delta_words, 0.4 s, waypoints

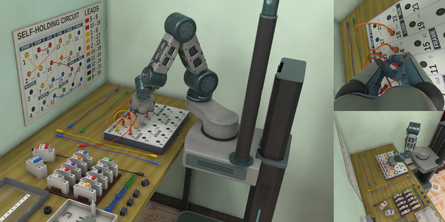R -66 826 1532, -5 79 61, 6 62 -79, 0, tips 0 28 121, 10 0 157, 0 42 158, -10 0 157. Base. Camera 870, 3 47 88, 100 -6 0

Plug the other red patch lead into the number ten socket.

R right 1 down 3 near 8 tipaway 0t500500500i487500493m500500500r513500493 B500500500
